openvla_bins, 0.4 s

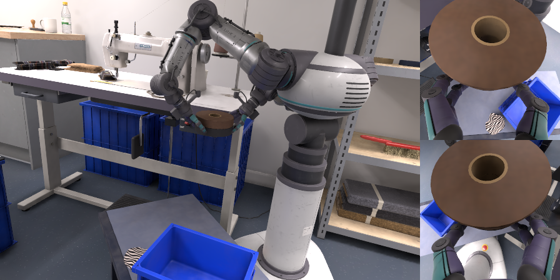R 62 -44 933, -71 70 3, -31 -35 89, 62, tips 0 -35 96, 8 46 94, -8 31 97. L -32 -41 895, 55 65 52, 40 35 -85, 62, tips 0 34 96, 8 -46 94, -8 -32 97. Camera 673, 9 -94 -34

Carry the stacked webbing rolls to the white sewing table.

130 107 120 128 128 128 146 128 128 128 128 128 128 128 128 128 130 106 121 128 128 128 143 128 128 128 128 128 128 128 128 128
